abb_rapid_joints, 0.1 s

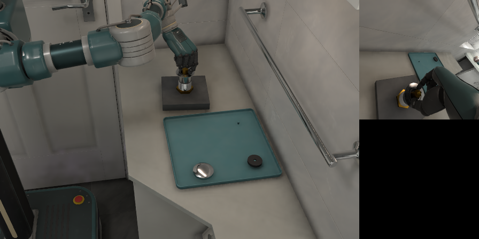R joints 98 3 -103 81 70 -102 126, 570 70 117, 0 0 -100, 65 -76 0, 13, tips 16 29 124, 15 68 125, 7 45 62, -10 43 56, -22 42 51. Torso joints 628. Base. Camera 377 -1001 879, 12 73 -67, 99 -15 1
MoveAbsJ [97.7,2.8,-102.5,81.4,70.0,-101.8,126.5], vmax, fine, tool0;
g_MoveTo 12.6;
Set_thumb [16.0,28.7,124.2];
Set_index [15.3,67.6,124.7];
Set_middle [6.8,44.9,62.4];
Set_ring [-10.3,42.6,56.2];
Set_little [-22.1,42.2,51.1];
Set_torso [628.2];
Set_base [0.0,0.0,0.0];

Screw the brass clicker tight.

MoveAbsJ [98.6,10.2,-103.1,92.1,63.0,-89.4,108.8], vmax, fine, tool0;
g_MoveTo 14.7;
Set_thumb [15.2,25.9,124.3];
Set_index [15.3,67.5,125.1];
Set_middle [6.8,44.0,66.3];
Set_ring [-10.3,40.7,58.1];
Set_little [-22.1,41.2,52.1];
Set_base [0.0,-0.2,0.0];
